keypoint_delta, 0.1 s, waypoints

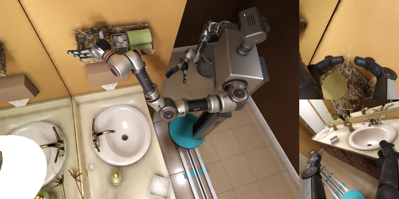R 315 1152 828, -48 28 -83, -77 32 55, 126, tips 0 -75 145, 23 74 147, 0 74 147, -23 74 147. L -230 627 659, -73 -4 69, 61 -49 62, 20, tips 0 20 129, 23 -102 129, 0 -18 130, -23 -102 129. Base. Camera 2271, 9 87 48, 100 -10 0

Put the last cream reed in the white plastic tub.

R499501501501500499501500499m500500500r500500500 L480495517497512499504507503t500500500i500500500m500500501r500500501 B500500500
